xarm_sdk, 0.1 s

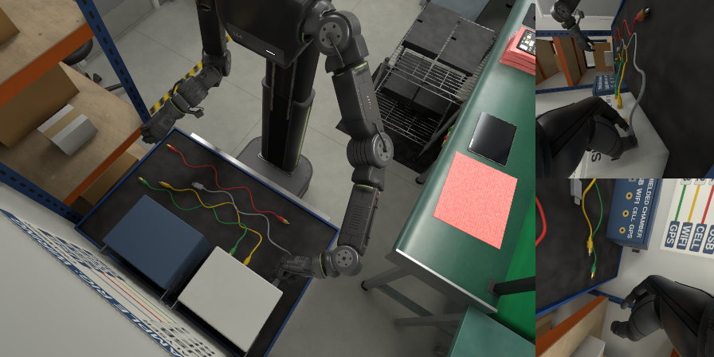R 471 -158 135, 35 -74 -57, 91 42 0, 13, tips 13 22 105, 13 57 106, 5 37 63, -8 34 56, -18 33 50. L 589 409 61, 77 -11 -63, 6 99 -10, 4, tips 16 -30 104, 14 -54 107, 5 -38 52, -8 -37 47, -18 -35 43. Base. Camera 718 435 958, -37 -23 -90, -57 82 3
right.set_servo_cartesian([470.5, -158.0, 134.9, 179.7, 55.0, 114.7])
right.set_gripper_position(133)
right.move_thumb(12.8, 21.6, 104.7)
right.move_index(12.5, 56.9, 105.7)
right.move_middle(5.2, 36.7, 62.6)
right.move_ring(-8.4, 34.0, 55.6)
right.move_little(-18.1, 32.8, 50.3)
left.set_servo_cartesian([589.3, 408.9, 60.8, -170.8, 50.7, -176.4])
left.set_gripper_position(37)
left.move_thumb(15.7, -29.7, 104.2)
left.move_index(13.6, -53.7, 106.9)
left.move_middle(5.1, -38.0, 52.3)
left.move_ring(-8.2, -36.6, 46.6)
left.move_little(-18.5, -35.5, 42.6)
base.move(0.0, 0.0, 0.0)

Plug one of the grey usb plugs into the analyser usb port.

right.set_servo_cartesian([472.2, -158.2, 134.1, 179.8, 55.1, 114.7])
right.move_thumb(12.9, 21.7, 104.7)
right.move_index(12.1, 57.3, 105.5)
right.move_middle(5.8, 36.7, 62.7)
right.move_ring(-8.4, 34.2, 55.5)
right.move_little(-18.2, 32.3, 49.6)
left.set_servo_cartesian([588.0, 407.0, 60.4, -170.3, 50.1, -175.4])
left.set_gripper_position(46)
left.move_thumb(16.1, -30.2, 103.6)
left.move_index(13.5, -56.2, 106.8)
left.move_ring(-8.2, -36.7, 46.4)
left.move_little(-18.3, -35.5, 42.6)
